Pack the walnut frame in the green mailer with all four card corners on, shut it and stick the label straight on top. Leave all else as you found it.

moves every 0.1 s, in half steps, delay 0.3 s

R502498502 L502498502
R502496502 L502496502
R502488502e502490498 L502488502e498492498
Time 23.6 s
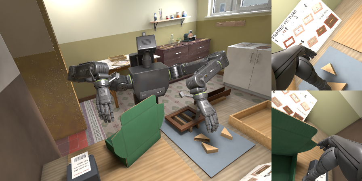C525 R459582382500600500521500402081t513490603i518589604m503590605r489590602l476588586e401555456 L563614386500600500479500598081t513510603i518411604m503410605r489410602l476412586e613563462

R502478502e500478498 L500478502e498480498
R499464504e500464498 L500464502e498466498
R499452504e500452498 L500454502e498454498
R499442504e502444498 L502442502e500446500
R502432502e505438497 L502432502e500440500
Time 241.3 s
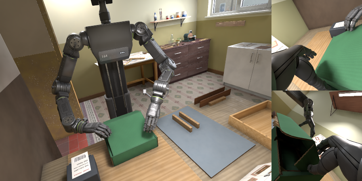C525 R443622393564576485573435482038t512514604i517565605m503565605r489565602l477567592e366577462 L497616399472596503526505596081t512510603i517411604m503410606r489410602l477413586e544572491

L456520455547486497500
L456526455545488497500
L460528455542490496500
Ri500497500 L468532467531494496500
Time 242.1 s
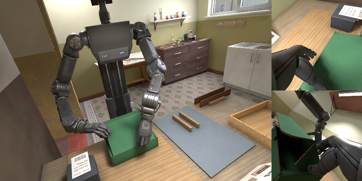C525 R443622393564576485573435481038t512514604i518565606m503565605r489565602l477567592e366577462 L485623386471585544512458590081t512510603i517411604m503410606r489410602l477413586e521563461

R465454499501504504500 L498510508
R456448528502512509500i500501499
R453448570504520511500i500502499
R458452608505526515500i500502500e398424582 Lt500499501
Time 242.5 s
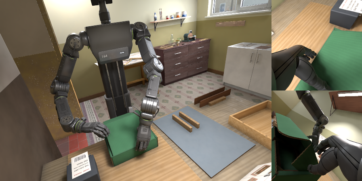C525 R441620392563576485574435481037t512514604i517563606m503565605r489565602l477567592e365576462 L483628387472583548512454588081t512511603i517411604m503410606r489410602l477413586e516560457

R462454629507530516500e396406583
R473460635507532518500e399386555 Lt501498501
R488466634509536518500 Lt501498501
R509476630511538518500 Lt501498501
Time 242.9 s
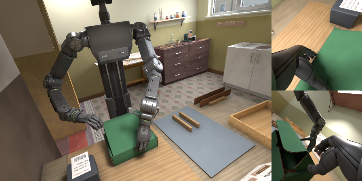C525 R433612402556581480576441471038t512514604i517565605m503565605r489565602l477567592e352568470 L483629387472583548511453588081t512512603i517411604m503410606r489410602l477413586e515560457

R524490623513540519500
R537506611515542519500
R552524598516542522500e538572526 Lt500497501
R573538584518540522500
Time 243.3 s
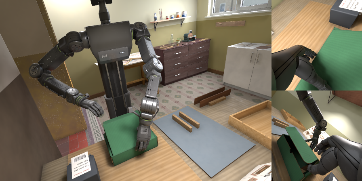C525 R432607423543587474574450454038t512514604i517565605m503565605r489565602l477567592e336548473 L483628387472583548511453588081t513511603i517411604m503410606r489410602l477413586e515560456

R597552566518538520500
R609560546517532516500
R612560531516528513500
R598550522512524511500 Lt500497501
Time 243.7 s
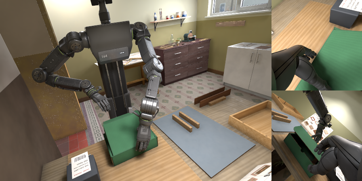C525 R440611438527593474564463433038t512514604i517565605m503565605r489565602l477567592e339554472 L483629387472583548511453588081t513512603i517411604m503410606r489410602l477413586e516560457

R576538515511518508500
R549524512507512505500 Lt500496501
R525512507
Lt499496501
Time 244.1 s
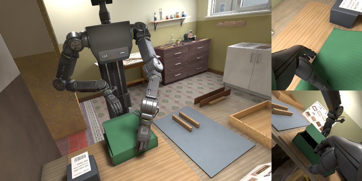C525 R456621443515596478555473421038t512514604i517565605m503565605r489565602l477567592e360575482 L483629387472583548511453588081t513511603i517411604m503410606r489410602l477413586e515560456

hold
hold
R504502491504500503500t500497500i500503500m500503500r500503500l500503500
R507504483507498505500t500496500i500504500m500504500r500504500 L499500504500500500500
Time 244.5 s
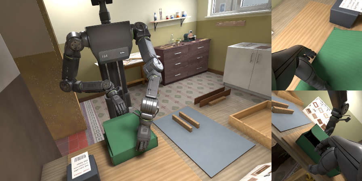C525 R461623444513597480552476418038t512514604i517565605m503565605r489565602l477567592e368580484 L483629387472583548511453588081t513511603i517411604m503410606r489410602l477413586e515560457

R511508474509498506500l500503500e519510477 Lt499495501
R512514472 L502500502502498500500
R512520472500498500500 Le503492495
R512524470493500495500 L501500504502498500500
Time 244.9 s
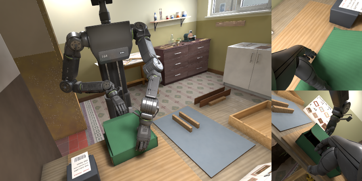C525 R461624442511598482553479418044t512512604i517568605m503568605r489568602l477570592e369580483 L483629387472583548511453588081t513511603i517411604m503410606r489410602l477413586e515560456

R513526468485500491500
R513526468478500485500m500504501r500502500 L501502504502500500500
R513526468473500482500m499505501r500503500 Lt500496501
R512524470469500480500m499506501 Le503496496
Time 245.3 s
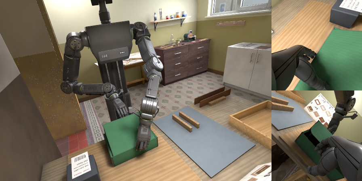C525 R463627438512598482554479418044t512511604i517568605m504565605r490567602l477571592e371581480 L483628387472582549511452587081t512509603i517411604m503410606r489410602l477413586e515559456

R511520474467500479500r500504500 L501504506500498498500t501496501
R510516480467500479500m499506500 Lt501497500
R509510485473500482500m499507500 L501504506500498500500
R506506489480500486500r499504500 L499504506
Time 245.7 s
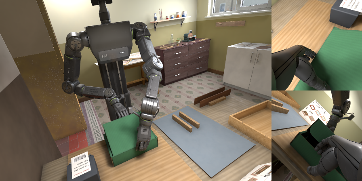C525 R465631432521593469551463422045t512510604i517568605m504566605r490568602l477571592e373582482 L483628387472581551511450586081t512509603i517411604m503410606r489410602l477413586e515558455

hold
R503500496m500507500
Lt501497501
R500498500498498500500 Lt501497501
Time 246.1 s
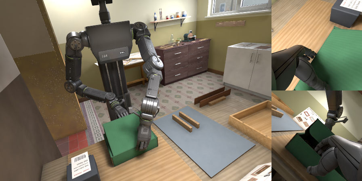C525 R467633429529585456546447429045t512510604i517568605m503568605r489569602l477571592e375583486 L484628387471581551510449586081t512508603i517410604m503410606r489410602l477413586e515557454

hold
hold
Lt502497501
Rr500501500
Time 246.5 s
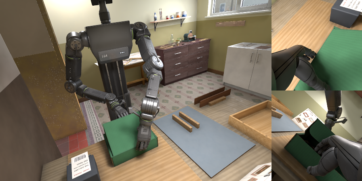C525 R467634429530584455546446429046t512510604i517568605m503569605r489570602l477571592e375583486 L484628387471581551510449586081t512509603i517410604m503410606r489410602l477413586e515557454

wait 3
Rr500500499
hold
hold
Lt503498500
Rm501505501r500500501
Lt503497501
hold
hold
Rm500505500
hold
hold
R502498498 L499506506494498501500t503498501
R503498496m500505499 L501508506487498502500e527516518
L501510506482498500500t503498500
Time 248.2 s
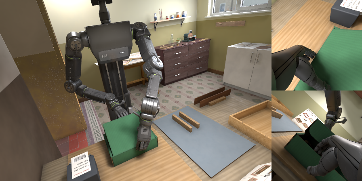C525 R467633429530584455546446430046t512510604i517568605m504569606r489569602l477571592e375583485 L484628387472581551510449586081t513509603i517411604m503410606r489410602l477413586e515557454

L500514510479500502500
L500516512477498502500
L500514512475498503500t502496501
L500512508477498504500t500496501
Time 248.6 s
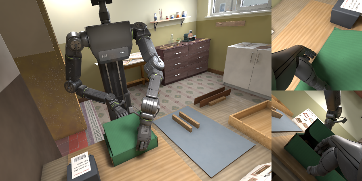C525 R467634429530584455546446430045t512510604i517568605m504568605r489569602l477571592e375583485 L484628387471583548510453588081t514511603i517411604m503410606r489410602l477413586e518558455

Rm499506501 L500510508481500502500t499496501
L498510508487500502500t498495501
Lt497495501
Rm499508501 Lt496495501
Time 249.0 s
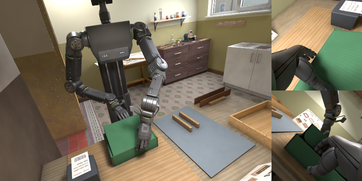C525 R467633429530584455546446430045t512510604i517568605m504567604r489569602l477571592e375583485 L484629388470587538511463592081t516510602i517411604m503410606r489410602l477413586e523562460

Lt496495501
Rm499509501 Lt495495501
Lt495495501
Rm499509500 Lt494495501
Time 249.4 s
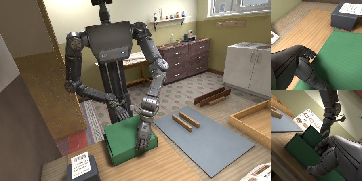C525 R467634429530584455546446430045t512510604i517568605m504567605r490568602l477571592e375583485 L484629388470589535511467594081t516510603i517411604m503410606r489410602l477413586e525563462

Rm499509500
Rm499510500 Lt494495501
Lt493495501
Rr500502499
Lt493495500
Rm499511500 Lt492495500
hold
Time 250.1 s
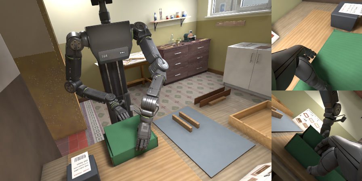C525 R467634429530584455546446430045t512510604i517568605m504567605r490569602l477571592e375583485 L483629388470589535511467594081t515511603i517411604m503410606r489410602l477413586e524563462

Lt492495500
Rr500501501 L503510505
Lt492495500
Rr500500501 Lt491495500
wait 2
Rr500499500
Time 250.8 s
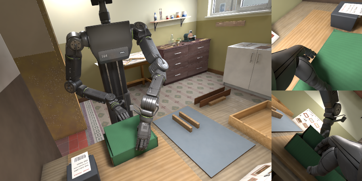C525 R467634429530584455546446430046t512510604i517568605m503569605r490570603l477571592e375583485 L483629388470589535511466594081t514510602i517411604m503410606r489410602l477413586e524563462

Lt491495500
R500496502498500500500t500505500i500495500m500497500r500494500l500495500 Lt490495500
R494494511496500497500m500491500r500490500
R485490524495500497500t500505500i500495500m500495500r500495500l500495500 L505512505492500500500
R475488536493500495500t500504500i500495500m500502500r500495500l500495500 L505510505487500502500
R458482536489500494500t500503500i500495500m500503500l500495500 L505510507481500502500
R436478526487502491500t500503500 L505510507477500504500t495496500
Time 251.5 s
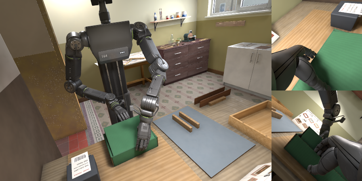C525 R467633429531583454546445430036t512514604i517564605m504561605r490563603l477566592e375583485 L483630388470589535510467594081t511510602i517411604m503410606r489410602l477413586e524563462

R418478494485504491500t500500501i500499500m500499500 L505512507473500503500
R407482455485506491500t501508499i500496499m500496499 L503514505473500503500t496497500
R403486422485508491500t500501500i500499500m500498500 L503512505475500503500
R403486405485508491500t500503499i500499500 L504510503477500504500t497497500
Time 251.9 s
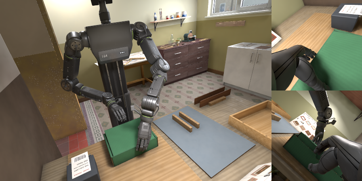C525 R459630434533579449543439433032t513518604i517559605m504564605r490560603l477561592e369580488 L484631388469591527510475596081t510508603i517411604m503410606r489410602l477413586e527565465

R404486399485508493500t501511497i500495499m500498500 L504508503483500503500t498497500
R403486401485508493500t500499500i500501500m500498500
R403486401485510493500t500502500i500499500m500499500 L503502505
R402486399485510493500t499494502i500504501m500498501 L502488502t497496501
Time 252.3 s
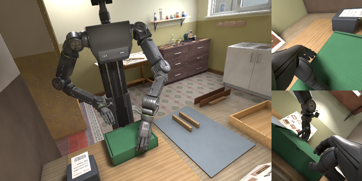C525 R444627422535573442538432437026t513521604i517558605m504562605r490560603l477561592e358574482 L484632388467593515511487599081t511510602i517411604m503410606r489410602l477413586e529568470

R402486399485510493500m500499500 L504470501494504499500t497496501
R402486401485510493500i500502500e476470448 L504454501492508498500
R407484406485510493500 L509450506493518495500t502501501
R411486413487510493500 L510458512491528492500t503504500
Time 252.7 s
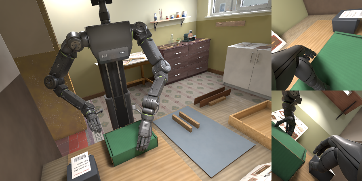C525 R426625403535566434531425442025t513521604i517558605m504559606r490560603l477561592e351567472 L484631388467594513511490599081t509507603i517411604m503410606r489410602l477413586e531569472

R425488426489508496500 L511468515492536490500t503504500
R442490442491506496500 L513478517490542488500
R463492462 L515480517490544488500t501501500
L515482519488544487500
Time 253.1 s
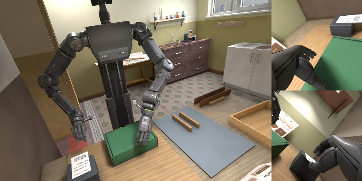C525 R412623390535560428526420445026t513520605i517559605m504559605r490560603l477561592e348564466 L486624388472595513521493598081t511509603i517411604m503410606r489410602l477413586e534567472

L514482521488544487500e527478497
L514482521488544489500e527478497
L514484521488544489500
L514482521485544491500
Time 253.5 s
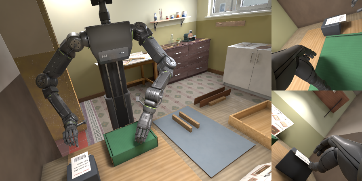C525 R406622383534557426523418448026t513520605i517559605m504559605r490560603l477561592e348562463 L488621391483598512546497589081t512511603i517411604m503410606r489410602l477413586e540564472

L514484521485542491500
L513484519487538493500
L511486516489532494500
L508488512493524496500
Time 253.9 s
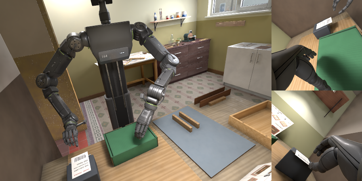C525 R406622383534557426524418448026t513520605i517559605m504559605r490560603l477561592e348562463 L490619394490599509564499577081t512511603i517411604m503410606r489410602l477413586e543561472

L506492509495516497500
hold
hold
hold
